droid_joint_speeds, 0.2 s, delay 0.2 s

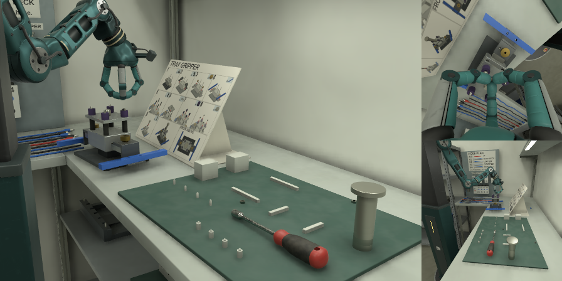R joints 39 19 102 -16 -84 -159, 410 -306 180, -1 0 -100, -44 90 0, 5, tips 0 -11 136, 9 5 136, -9 5 136. Torso joints 842. Base. Camera -734 -200 361, 92 -29 -26, -30 -95 0

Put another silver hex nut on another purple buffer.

[-0.25, 0.27, -0.46, 0.07, 0.21, -0.07, 1.00, 0.000, 0.000, 0.000, 0.000, 0.000, 0.000, 0.000, 0.000, 0.000, 0.000, 0.000, 0.000, 0.00]
